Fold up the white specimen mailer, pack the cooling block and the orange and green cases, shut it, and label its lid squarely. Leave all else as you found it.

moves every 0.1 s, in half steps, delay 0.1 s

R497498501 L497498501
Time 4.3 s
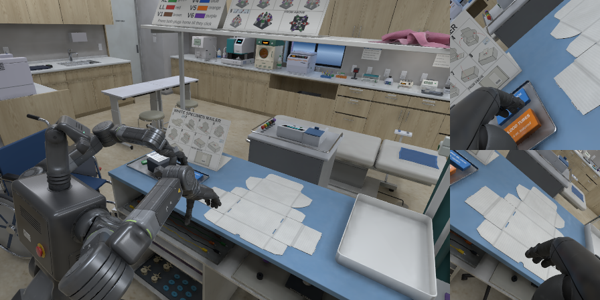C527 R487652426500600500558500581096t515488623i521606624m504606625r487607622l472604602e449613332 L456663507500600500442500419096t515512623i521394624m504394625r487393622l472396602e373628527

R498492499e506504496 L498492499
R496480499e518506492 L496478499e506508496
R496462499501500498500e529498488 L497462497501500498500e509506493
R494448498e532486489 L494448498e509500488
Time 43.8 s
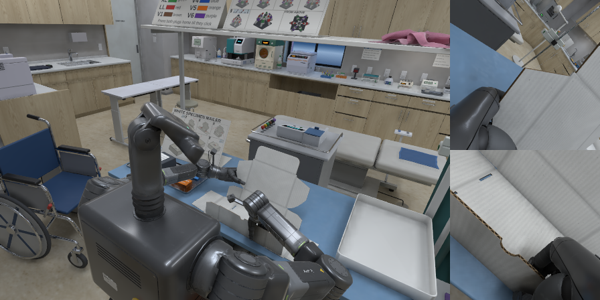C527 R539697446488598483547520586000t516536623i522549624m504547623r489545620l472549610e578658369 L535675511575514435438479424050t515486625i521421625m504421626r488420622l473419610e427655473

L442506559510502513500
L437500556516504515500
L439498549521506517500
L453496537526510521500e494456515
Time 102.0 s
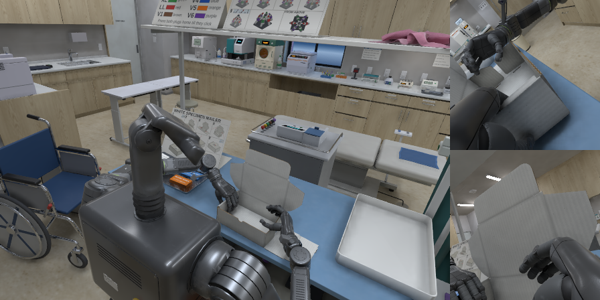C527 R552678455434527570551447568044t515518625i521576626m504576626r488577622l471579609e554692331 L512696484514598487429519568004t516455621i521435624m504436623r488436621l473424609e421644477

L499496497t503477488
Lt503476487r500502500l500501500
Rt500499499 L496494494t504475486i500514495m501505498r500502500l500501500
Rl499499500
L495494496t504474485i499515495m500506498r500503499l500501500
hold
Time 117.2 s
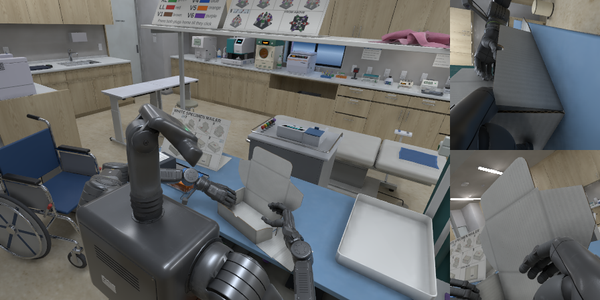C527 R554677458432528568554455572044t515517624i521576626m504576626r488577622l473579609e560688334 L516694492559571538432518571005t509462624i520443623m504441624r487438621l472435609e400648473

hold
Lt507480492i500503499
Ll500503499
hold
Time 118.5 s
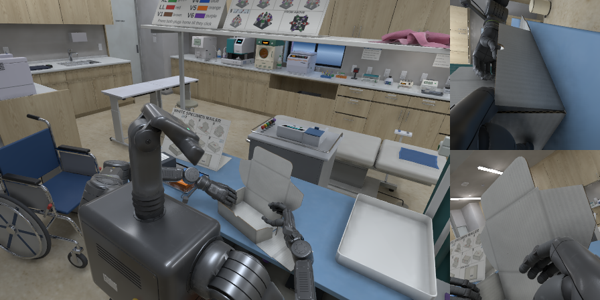C527 R554678459432528568554455572044t515517624i521576626m504576626r488577622l473579609e561688334 L516694493557572539431516571007t510463624i520442623m504439625r487437622l473434610e400646473

Lt501502500i500498500r500497500l500497500
Lt501503500i500497500m500497500r500496500l500497500
Lm500497500l500499500
Li500498500r500500499
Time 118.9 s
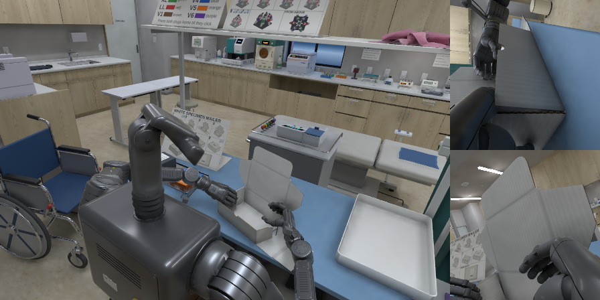C527 R554678459432528568554455572044t515517624i521576626m504576626r488577622l473579609e560688334 L516694493558572539431516571015t510466624i520436624m504434625r487432622l473430610e400647473

Lr500502500
Li500501500m500501500
hold
hold
R496496499 L499518497501508498500t505496500i500495501m500499500l500505500
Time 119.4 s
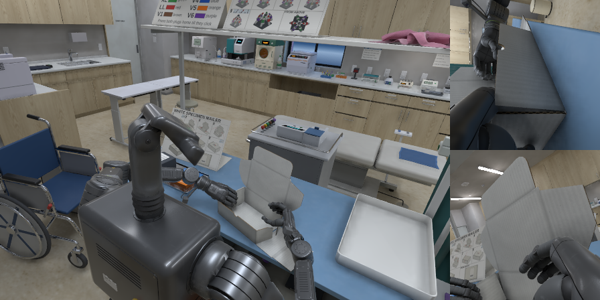C527 R554678459432528568553455572044t515517624i521576626m504576626r488577622l473579609e560688334 L516694493558572539432516571018t510466624i521434624m504433625r487433622l473430610e400647473

R493490497 L497534497499518497500
R491484496l498499501 L496536499499524497500l500506500
R491482496l499500501 L493532501500524496500t503487495i500506499m501504499r501503499l500501500
R493482497 L492530503502524494500t505473489i500514497m501508498r501505499
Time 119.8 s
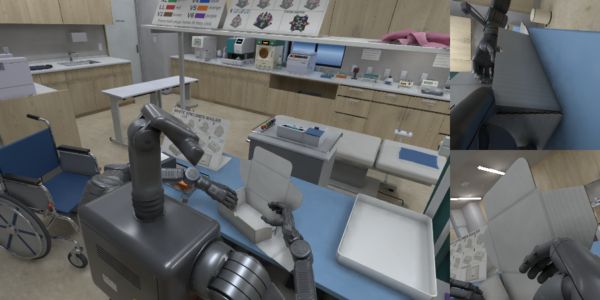C527 R553676458432528568554456572044t515517624i521576626m504576626r488577622l471578609e562687333 L517694492561572534438518576021t513467625i521430625m503432625r487433622l473435610e402650472

R493484497 L494530504502522494500t507463480i500519494m501511496r501506498
R494484498 L492530503503520493500t507464481
R497488497 Lt507464481i499513495m500507497r500503499l500502499
R506488491495496502500 L493530497i499511496m500505498
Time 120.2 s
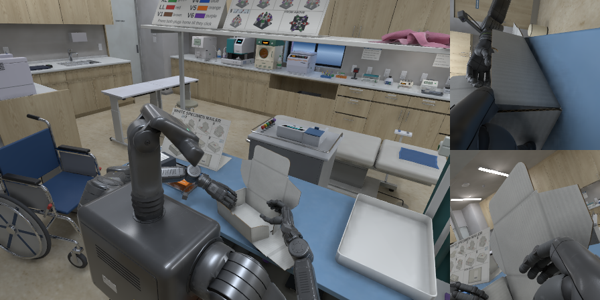C527 R551672456432528568554455572044t515517624i521576626m504576626r488576622l472578610e565684331 L517695492564572527445518582008t514463623i521440623m505439623r488438620l473435610e405652472

R515486484488494502500r499502500l499501499 L491530490504506491500
R521486480487492501500 L489530485504502491500r500502500l500501500
R523488479487492501500 L487530480504498491500
R523490481487490501500r499503500 L486530475503498493500t507467482r500503499
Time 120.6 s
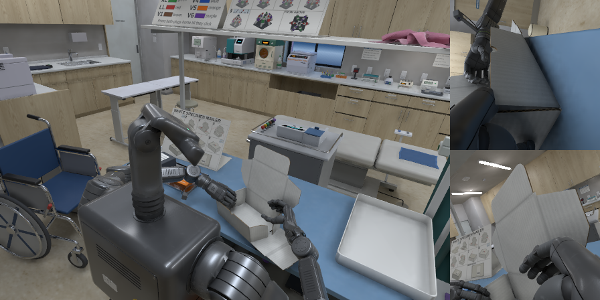C527 R553670453430531564551460576044t515517624i521576626m504576626r488575622l471579609e570680328 L516695492563572528444518581007t513461623i520440623m504439623r488438621l473437609e403651472

R525488482487490499500l501500500 L485530473503498493500
R525490482487492499500r499503500 L488530471503498493500l500501500
R525490480487492499500 L488530471503498493500
R525492480485492500500r500503499 L488530470503498493500e477512488
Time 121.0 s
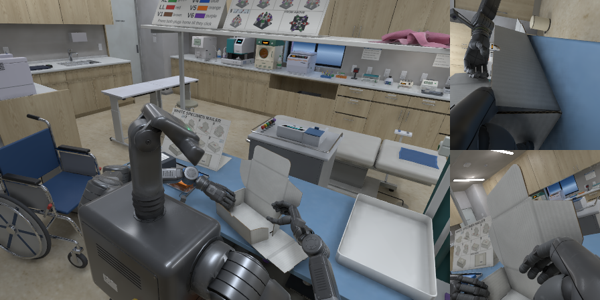C527 R557669449426536557547467582044t515517624i521576626m504576626r487576622l472579609e575675326 L515695490562572532439518577006t511461623i520441623m504439623r487438621l472436609e400651472

R525492480485490500500 L488528470505496493500
R525492482487490501500 L490528470505496493500
R525490482487490499500 L490528470503496493500
R523492481487492499500r500502501 L490530470503496493500
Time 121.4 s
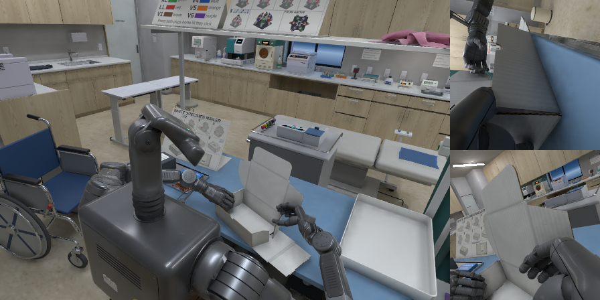C527 R561668445423541549542475587044t515517624i521576626m504576626r487578621l472579609e579670325 L514695488559572536434518573006t510461623i520442623m504439623r487437621l472435609e397647472

R525492482486492499500 L489530468503496493500
R525494482487490501500r500501501 L490528470504494495500
R521494485487490501500r499500500 L491530468502494494500
R514496491r500498500
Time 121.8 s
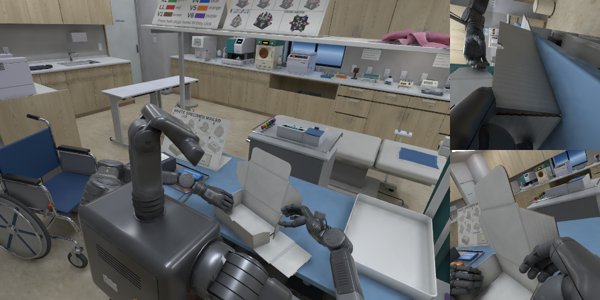C527 R565667441420545540537482591044t515517624i521576626m504576626r488579622l472579609e581666324 L512695485558572540430518569005t510461623i520442622m504439623r487436621l472434609e395645472

R506498496 L496528479
hold
hold
hold
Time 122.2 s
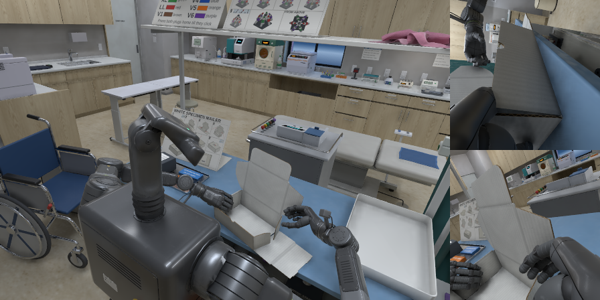C527 R567667439419546537534486593044t515517624i521576626m504576626r487577622l472579609e582664324 L512695484557571541428519567005t510461623i520443622m504439623r487436621l472434609e394644472

Rm499500499 L498530484t505482493i500504499m500502499r500502500l500502500
L499530487t500499500i500500501m500501500r500501500l500500501
L500530489t500501500i500499500m500499500r500499500l500499500
Rm500501500 L499530491t501501500i500499500m500498500r500498500l500498500
L500532494t501500499i500499499m500498500r500498500
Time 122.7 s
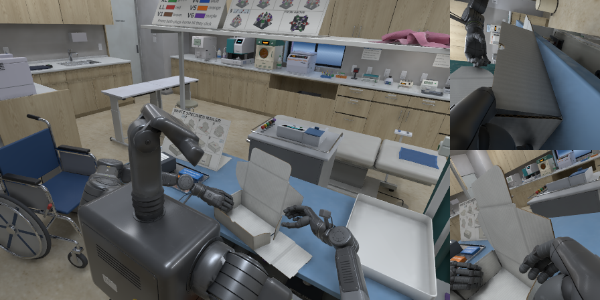C527 R567667439419546537534486593044t515517624i521576626m504576625r487577622l472579609e582664324 L512695484558572539429520568012t508465624i520440623m504437623r487435621l473432610e395645472

Lt501500500i500499500m500498500r500498500l500497500
Rm500502501 Lt502500499i500499499l500499500
hold
L499532497t502499499r500501500
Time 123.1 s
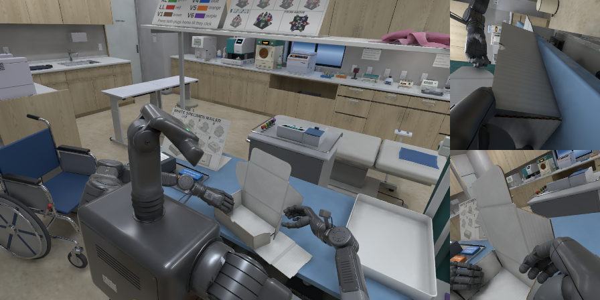C527 R567667439419546537534486593044t515517624i521576626m504577625r487577622l472579609e582664324 L512695484558572539429521568015t509466623i520437623m504435623r487433622l473430610e395645472

Lr500503500
Lt506499500i501495502m500498501l500503499
Rm501500500 Lt506492499i501498502m500500501
Lt506485496i500503500m500502500r501503499
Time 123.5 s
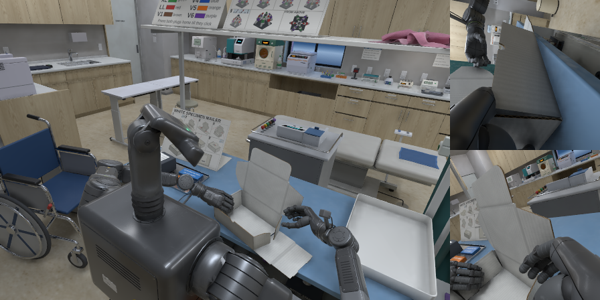C527 R567667439419546537534486593044t515517624i521576626m504577626r487577622l472579609e582664324 L512695484558572538429520568018t512467623i521434624m504434624r487434622l473432609e395645472

Lt504483494i500507498m500503499
Lt503486495i500504499m500503499
Rm500500499 Lt503491497i500500501m500501500r500502499
Lt502495499i500498501m500500501r500501500
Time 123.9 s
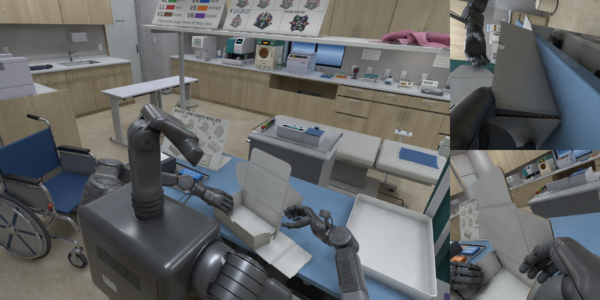C527 R567667439419546537534486593044t515517624i521576626m505577626r487577622l472579609e582664324 L512695484557572539429520567013t513464623i521438624m504435624r488434622l473432609e395645472

R500500500 L501522496508502497500t502498500i500496501m500499501l499500500
R495498491m499500500 L505506498511504500500t502499500r500501500
R493498486e504486478 L506494500512504503500t502500500i500497500m500499500
R491496484e503486477 L506486500510502502500t501500500i500498500
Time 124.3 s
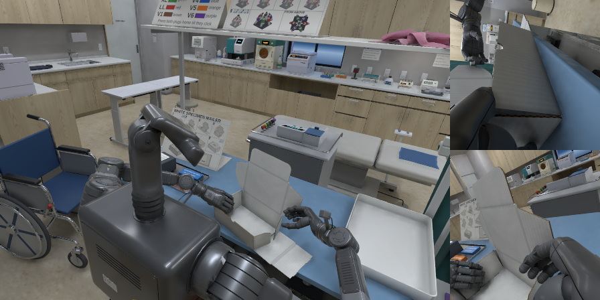C527 R566667438419546537534486593044t515517624i521576626m504576625r487577622l472579609e582664323 L512695484555573540429516568017t515465624i521434625m504434625r488433622l472432609e395643473

R491498484 L504484500508500501500t500492498i500503500m500503499r500502499l500501500
R493498486 Lt502478492i500511498m500507498r500503499
R491498490 Lt503467483i499517494m500510496r500505499l501502500
R494498493 Lt504469483m500509496r500506498l501503500
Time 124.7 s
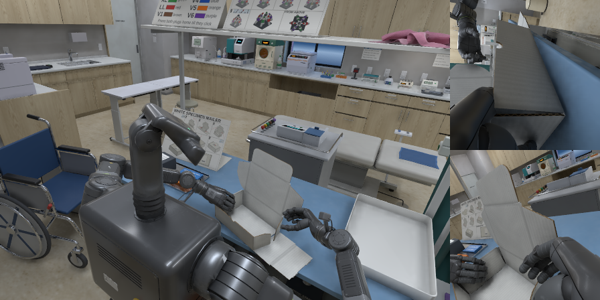C527 R565667435419546537534486593044t515517624i521576626m504576625r487577622l472579609e583662319 L513693485554573542429512569008t515460622i521439624m504436624r488434622l472432609e397640474

R494500493 Lt503472486i500512496m500509497r500507498l500504500
Lt503474486i500513496
R494500504503502499500 L499498497500498500500t503473486r501505499l500503500
R489500522506506500500 L498498495500494500500t503472485i499515495m501510497l500503499e500484504
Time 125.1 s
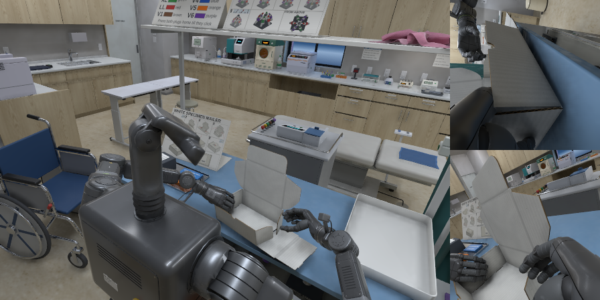C527 R565667434419546537534486593044t515517624i521576626m504576625r487577622l472579609e583662318 L513693485554572543429512569004t515458622i521440624m504438624r487437621l472436609e396640474

R486504535510508502500 L497498490501490498500r501505499
R486504540514510503500 L497498490501488498500t502471484
R488504540514510503500 L497498490499488497500m500509496l500501500e496502499
R486504540514510503500 L497498490498488499500e496514494
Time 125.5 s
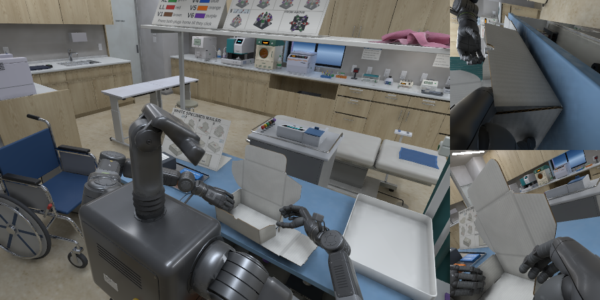C527 R562667441421542544539480590044t515517624i521576626m504576625r487577622l472579609e581666321 L513693484551572547425512565004t516458622i520440624m504439625r488438621l472437609e396638475

R486504540513510501500 L497498490500488500500e493524491
R486504540514510501500 L497498490501486498500e492532488
R487504538514510503500 L499498493501486498500e494534489
R486504540514510503500 L499496493501486498500
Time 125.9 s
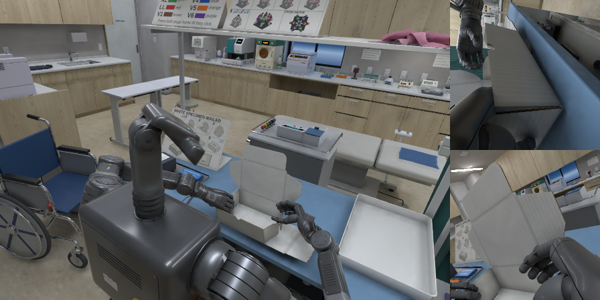C527 R560668449423536553545473585044t515517624i521576626m504576625r487577622l472579609e578671326 L512693482547572551419512558004t515458622i520440624m504439624r488438621l472437609e395642473

R486504540512510503500 L499496493501488498500
R486504540513512501500 L497498490501488498500
R488502530510510502500 L499498493501490498500t501471484i500514494r500504499l501502500
R491500516
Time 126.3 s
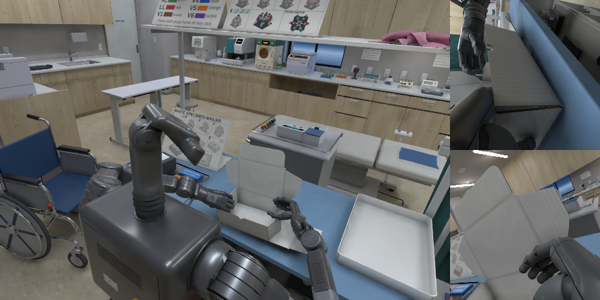C527 R558669457427530561552467579044t515517624i521576626m504576625r488577622l472579609e574677332 L512693481543572555415512551004t515458622i520440624m504439624r488438621l472438609e395648471

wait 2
L499498497
Rr500499499
hold
Lt500471484r500505499l500502500
Rl501500500
hold
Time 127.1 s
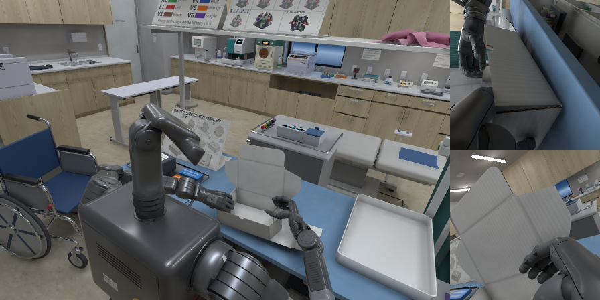C527 R557669459427529562553466578044t515517624i521576626m504576625r488577621l472579609e572678334 L512693481542571556414512549004t515459622i521440624m504439624r487439622l472439609e395650470

R499498497 L499496497
Rr500500501
hold
Lt499471484r501506498l500502499
Rl500500501
hold
R501498498 L500498500499502502500
Rl499500500 L499500502500504506500
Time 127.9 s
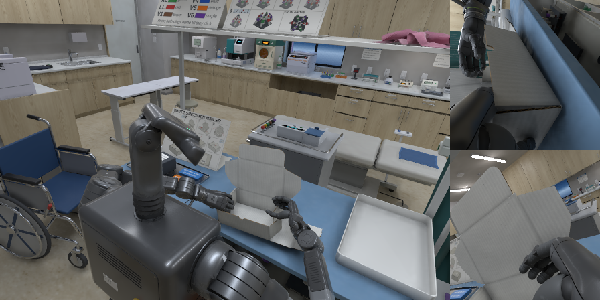C527 R557669458427529562553466578044t515517624i521576626m504576625r488577622l473579610e572678334 L512693481542571556414512550004t515459622i521441624m504440624r488439622l472439609e394650470

R502498501r499499499 L501500503501504509500
R502498501l500500499 L499504502500504511500
Rl500501499 L501502503501504509500
R502496501r501501500l500500499 L499502504503504510500
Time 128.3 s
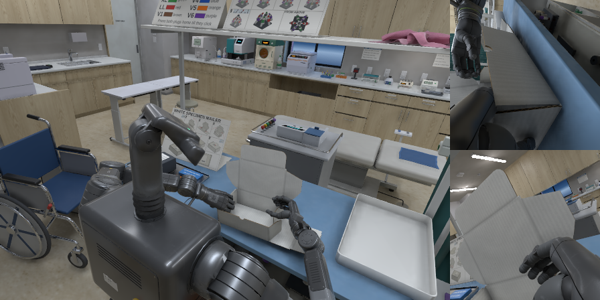C527 R558669459427529562553466578044t515517624i521576626m504576625r487576621l472579609e572678334 L512694482539574555415506552004t515459622i520440624m504440624r488440621l472439609e397646473

L499500504503504510500t498471485
R502498501 L499500502500502511500
L499500502
R501498498 L500500500499500502500
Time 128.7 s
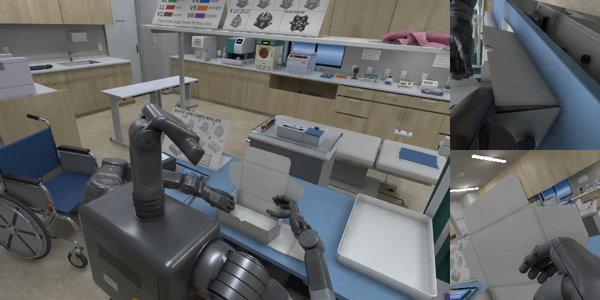C527 R558669459427529562553466578044t515517624i521576626m504576625r488577621l472579609e572678334 L512694482535576555416500554004t515459623i520440624m504440624r488440621l472439609e399644474

hold
hold
L499498497
R497492501496500494500t500505500i500494500m500496501r500496500l500493501
R498480506488502482500
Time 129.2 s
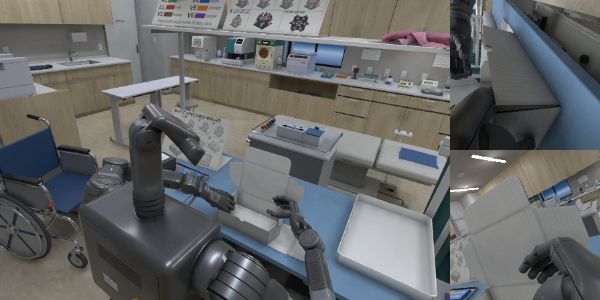C527 R558669459427529562553466578044t515517624i521576626m504576625r488577621l472579609e572678334 L512694483535576555416500554004t515458623i520440624m504440624r488440621l472439609e399644474

R496470509481506473500t500505500i500493500m500495500r500496500l501494500
R495470513476508469500t500504500i500493500m500494500r500496500l501495500 Lt497471484
R490476515476508469500t500504500i500493500m500494500r500496500l500495500e527460528
R488482519476508469500t500504500i500493500m500495500r500496500l500495500
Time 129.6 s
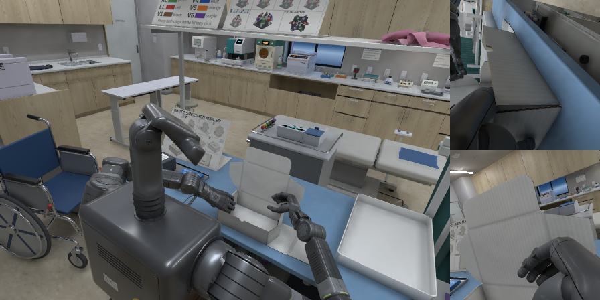C527 R558666461434546560550467580031t515523625i521568626m504570625r488572621l473571609e581668336 L512694482534576555416500554004t515459623i520440624m504440624r488440621l472439609e399644474

R478488523476508469500t500505500i500493500m500494500r500496500l500495500
R463496533476508469500t500505500i500493500m500494500r500496500l500494500
R445502545476508469500t500505500i500493500m500494500r500496500l500495500
R430506556477508471500t500505500i500493500m500494500r500496500l500494500
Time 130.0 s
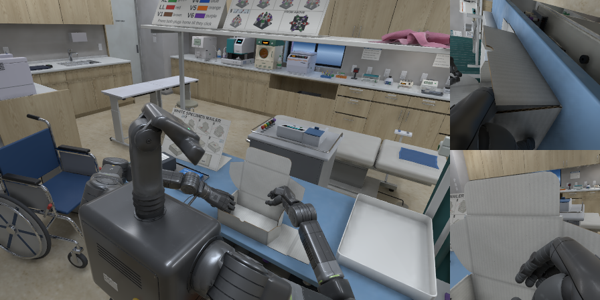C527 R554664465449567554547470583017t515528625i521559626m504563626r488566621l472564609e582665346 L512694482534576555416500554004t514459623i520440624m504440624r488440621l472439609e399644474

R420512561478508474500t500505500i500493499m500494500r500496500l500494500
R415514563480506475500t500505500m500494500r500496500l500494500
R415518561482504475500t500505500m500494500r500496500l500495500
R417520562481504473500t500505500r500496500e449482607
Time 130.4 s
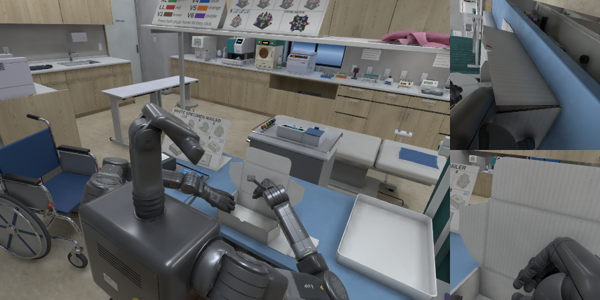C527 R540667476465582545546474585003t515535625i521551625m504555626r488561621l472556610e575666366 L512694482535576555416500554004t514458623i520440624m504440624r488440621l472439609e399644474

R420528561479502472500t500506500m500497499r500496500e443476604
R422536561480500470500t500506499r500496500e437472600
R441534545484500474500t501510496i499495498m500497498r500493500
R467518523t502522490i499488495m501494497
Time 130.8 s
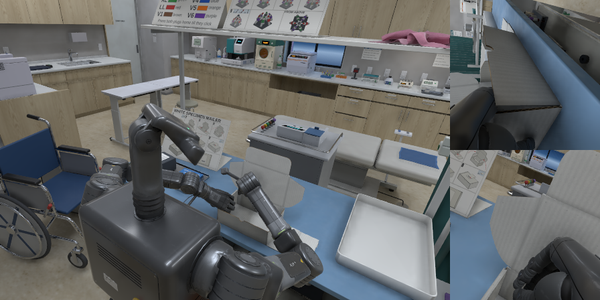C527 R526673488481592534543477587000t515540625i521551626m504551625r488556621l472553610e564662386 L512694483535576555416500554004t514458623i520440624m504440624r488439621l472439609e399644474

R492504503498500495500t502514495i499491497m501496499
Rt501503499i499496499m500499500
Rt501500500i499497499m500501500 Lt496471484m501508497
Rt500501499i500497499
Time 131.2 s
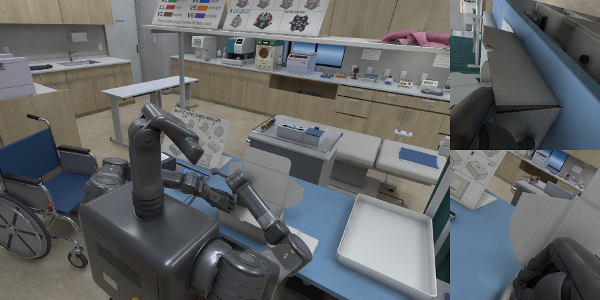C527 R522676491488595530541477588000t515543624i521551626m504549625r488551621l472553609e559661391 L512694483535576555416500554004t514459623i520440624m504440624r488439621l472439609e399644474

hold
R498502499
R498508499m500499500
R498514499
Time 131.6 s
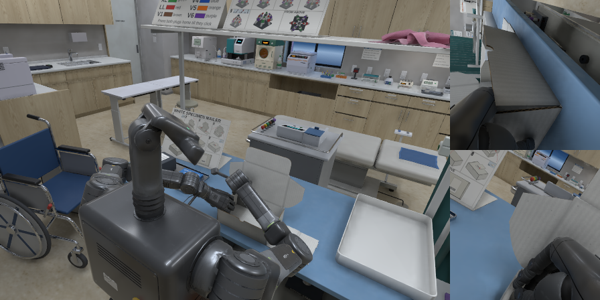C527 R521677491487594530541477588000t515541624i522551626m504550624r488551621l472553609e559661391 L512694483535576555416500554004t514458623i520440624m504439624r487439621l472439609e399644474

R498514499
R499514497 L501498498
R499516497
R500520496
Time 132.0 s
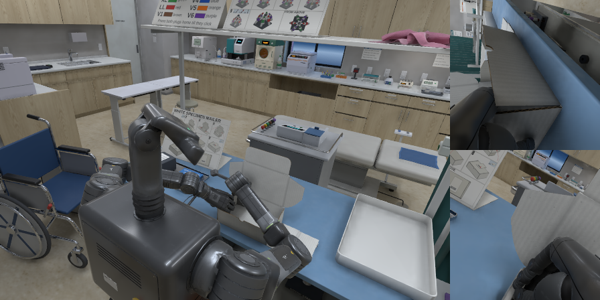C527 R521678491487594531541476588000t515541624i522550626m504549625r488551621l472553609e559662391 L512694483535576555416500554004t514458623i520440624m504439624r487439621l472439609e399644474

R501524498 L501500498
R501528498t501504499
hold
R501530496i499498499 Lt497485494i500507498m500504499r500503499
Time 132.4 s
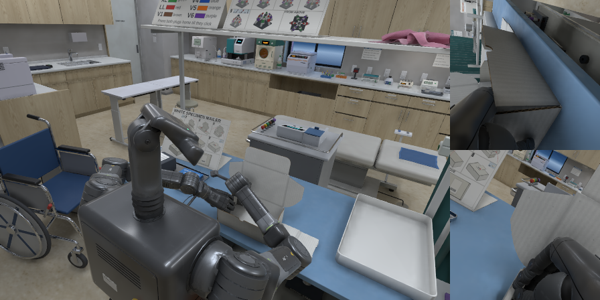C527 R521678491487594532541475588000t515541624i522550626m504549625r488551621l472553609e559663390 L512694483535576555416500554004t514458622i520440624m504439624r488439621l472439609e399644474

Rt500503499 Lt501500500i500501500m500501500r500501500l501500500
R501532496 L503502499t500501500i500499500m500499500r500499500l500499500
Rt502516494i499490496m500497498 L503502499502500501500t500501500i500498500m500498500r500498500l500498500
Rt505530486i498483492m500493496 L500502500t500501500i500498500m500497500r500497500l500497500
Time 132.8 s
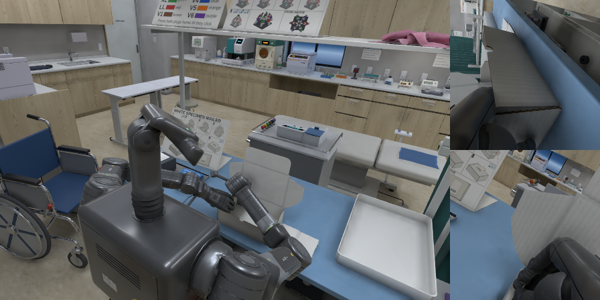C527 R521678491487593533541475588000t514541624i521551626m504549625r488551621l472553609e559663390 L512694482535576554416500554008t514461623i520439624m504438625r487438622l472439609e400644474

Rt506535480i498479489m501491495 Li500498500l500497500
Lt500501499m500499500
Rt506530482 Lm500502500
Rt506529482 Li500502500
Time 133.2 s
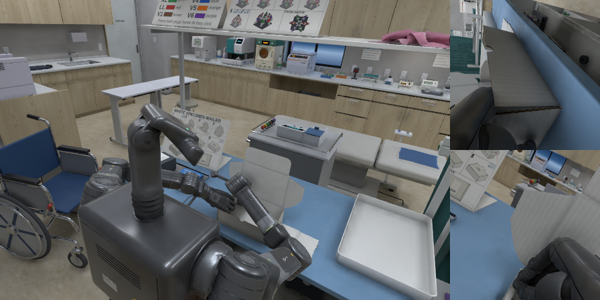C527 R521678491487593533541475588000t514548622i521551626m505549625r488551621l472553609e559663390 L512695482534576554416500553011t514462623i520437624m504436625r487436622l472435609e400644474

Lt500504501m500501500l500499500
R501532498 Lt500505501
L500502500
Rt504522487i498483492m499493496
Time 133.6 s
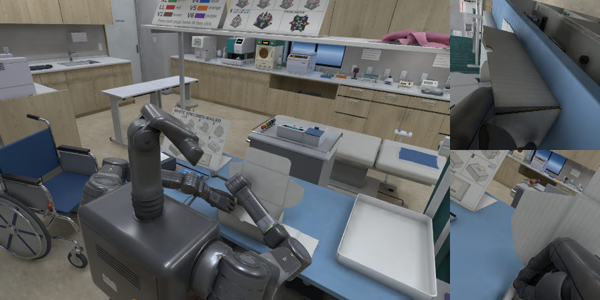C527 R521678491487593533541474588000t514548622i521551626m506549625r488551621l472553609e559663390 L512695482534576554416500553014t514466623i520438624m504437625r487436622l472434609e400644474

Rt503514492i499488495m498496498 Li500501500
Rt501506496i500493497m498498499 L500504500
Rt500497500i500498500m499501501
Rt500495500i499500500m500502501
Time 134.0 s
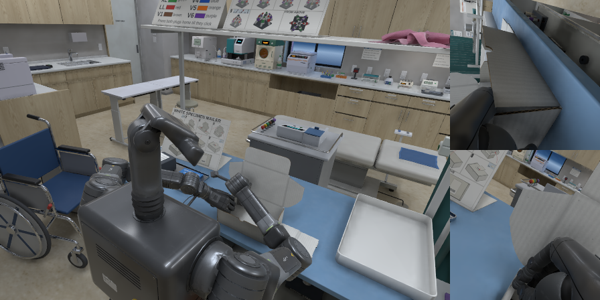C527 R521678491487594533541475587000t514545621i523550625m503549625r488551621l472553609e559663390 L512695482535577554416500554014t514467623i520439625m504438625r487436622l472434609e400644474

hold
R498532499
hold
Rt501500501m500499500
R501532498491500501500 Lt500502500i500499500m500498500r500498500l500498500
R502530501484500507500i500499500 L501500503500500500500
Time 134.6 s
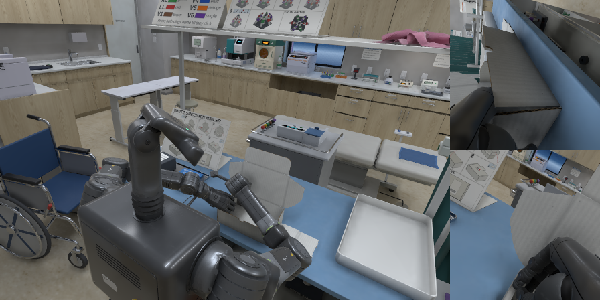C527 R521678491487593533541474587000t513542622i522550625m503551626r488551621l472553609e559663390 L512695482534577554416500553014t514467623i520439625m504438625r487436622l472434609e400644474

R503528503476500512500t501501500m501499499 L501498503498498499500
R503528503473500515500 L504496506496498500500t501501500i500499500
R502526501473500513500 L505496509493498501500t501502501i500498501m500499500
L506496511493500501500
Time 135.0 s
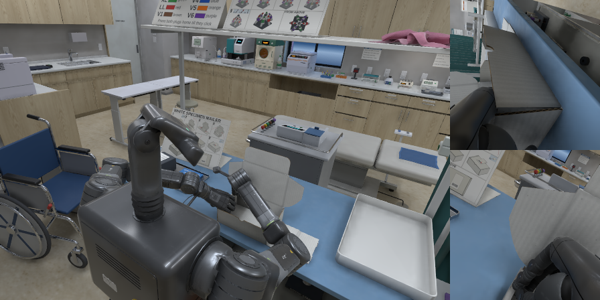C527 R521678492481595524542485590000t513541622i522549625m504550625r488551621l472553609e558661392 L512695482534578553415501553018t514469623i520438625m504436625r487434622l472433609e400644474

R501526498488500504500 L507496509495500502500i500498500
R500528496 L506498507494500504500
L506498507
hold
